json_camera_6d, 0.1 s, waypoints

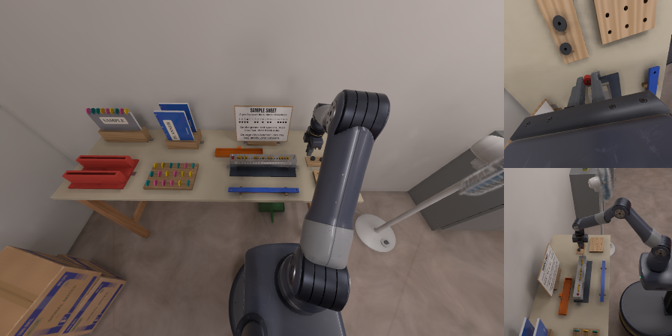R 284 -80 841, 0 61 79, -1 79 -61, 14. Base. Head 0 52. Camera 723, 0 -61 -79
{"arm": {"position": [0.284, -0.080, 0.841], "rotation": [1.000, 0.009, -0.012, -0.015, 0.791, -0.612], "gripper": 0.014}, "base": [0.000, 0.000, 0.000], "head": [-0.001, 0.907]}

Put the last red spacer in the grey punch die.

{"arm": {"position": [0.227, -0.085, 0.819], "rotation": [1.000, 0.011, -0.008, -0.013, 0.784, -0.620], "gripper": 0.007}, "base": [0.000, 0.001, -0.001], "head": [-0.003, 0.907]}
